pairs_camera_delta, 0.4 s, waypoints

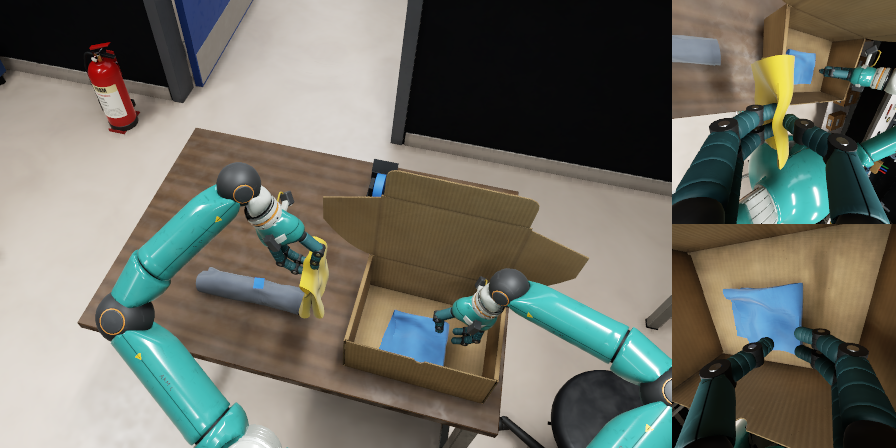R 249 237 1187, -30 51 81, 91 39 10, 22, tips 0 -20 146, 12 19 147, -12 19 146. L -48 78 1034, 47 61 64, 86 -15 -50, 0, tips 0 6 142, 12 -11 146, -12 -11 146. Base. Camera 1184, 1 -60 -80

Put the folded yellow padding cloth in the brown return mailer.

R: position x=-59 y=+22 z=+66 rotation rx=-0.1 ry=+0.2 rz=-0.2 thumb thumb_x=+0 thumb_y=+0 thumb_z=+0 index index_x=+0 index_y=+0 index_z=+0 middle middle_x=+0 middle_y=+0 middle_z=+0 | L: position x=+0 y=+0 z=+0 thumb thumb_x=+0 thumb_y=-18 thumb_z=-10 index index_x=+0 index_y=+19 index_z=-9 middle middle_x=+0 middle_y=+17 middle_z=-9 | base forward=+0 left=+0 turn_left=+0.0
